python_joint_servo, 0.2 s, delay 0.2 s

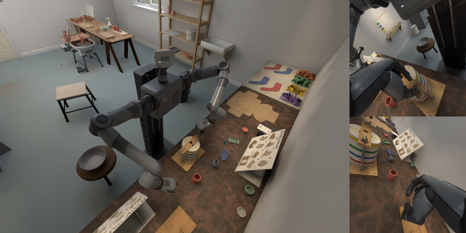R joints 35 110 -56 114 133 -34 -50, 471 -406 942, 0 2 -100, 71 70 1, 7, tips 17 30 108, 25 63 109, 6 44 75, -13 40 66. L joints 101 65 -100 124 137 -47 -69, 390 36 978, 1 -1 -100, 54 84 0, 11, tips 17 -28 124, 25 -65 125, 6 -44 75, -13 -40 67. Torso joints 672. Base. Camera 659 -635 1859, -42 55 -72, 77 64 4
right.servo_j([0.613, 1.922, -0.975, 1.990, 2.316, -0.600, -0.866])
right.gripper.move(0.007)
right.move_thumb(0.017, 0.030, 0.108)
right.move_index(0.025, 0.063, 0.109)
right.move_middle(0.006, 0.044, 0.075)
right.move_ring(-0.013, 0.040, 0.066)
left.servo_j([1.767, 1.126, -1.747, 2.169, 2.391, -0.816, -1.206])
left.gripper.move(0.011)
left.move_thumb(0.017, -0.028, 0.124)
left.move_index(0.025, -0.065, 0.125)
left.move_middle(0.006, -0.044, 0.075)
left.move_ring(-0.013, -0.040, 0.067)
torso.move(0.672)
base.move(0.000, 0.000, 0.000)

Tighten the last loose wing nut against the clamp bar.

right.servo_j([0.613, 1.921, -0.975, 1.988, 2.316, -0.601, -0.866])
right.move_index(0.026, 0.063, 0.109)
left.servo_j([1.697, 1.059, -1.721, 2.106, 2.376, -0.884, -1.326])
left.gripper.move(0.007)
left.move_thumb(0.017, -0.031, 0.124)
left.move_index(0.025, -0.062, 0.125)
